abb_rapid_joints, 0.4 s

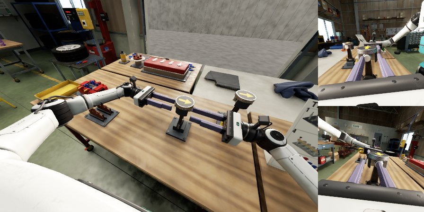R joints 32 39 -41 95 134 -48 98, 479 -13 174, 12 99 0, 99 -12 0, 44. L joints 60 43 -72 67 -15 75 -97, 507 94 177, -12 -99 0, -99 12 10, 44. Torso joints 385. Base. Head 19 44. Camera 148 27 508, 68 24 -69, 33 -94 0
T_ROB_R: MoveAbsJ [31.9,39.4,-41.3,95.5,134.2,-48.4,97.7], vmax, fine, tool0;
T_ROB_R: g_MoveTo 43.7;
T_ROB_L: MoveAbsJ [59.7,43.5,-72.1,66.7,-15.2,75.4,-96.7], vmax, fine, tool0;
T_ROB_L: g_MoveTo 44.2;
Set_torso [384.7];
Set_base [0.0,0.0,0.0];
Set_head [19.4,43.6];

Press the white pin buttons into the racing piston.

T_ROB_L: MoveAbsJ [59.3,46.0,-72.8,71.4,-14.5,73.2,-92.0], vmax, fine, tool0;
